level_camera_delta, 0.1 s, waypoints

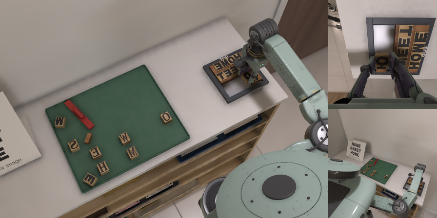R 303 1155 730, 0 100 0, -48 0 88, 35. Base. Camera 1226, -1 89 45, 100 1 0

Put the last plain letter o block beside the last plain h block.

R500503500499500500465 B499500500
